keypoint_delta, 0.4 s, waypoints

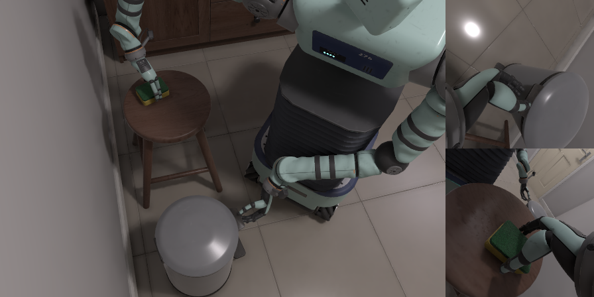R -195 1003 818, 0 100 0, 56 0 -83, 79, tips 13 -6 104, 18 86 105, 3 86 105. L 106 1132 428, -90 17 -39, -29 -92 25, 20, tips 13 -24 105, 18 -56 105, 4 -56 105. Camera 1483, 3 86 51, 100 -4 0

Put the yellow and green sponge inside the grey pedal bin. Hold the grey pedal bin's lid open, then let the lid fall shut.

R500514500517500475483500525t500515499i500486500m500485500 L491501496505513497497487504t500495500i500508500m500509500
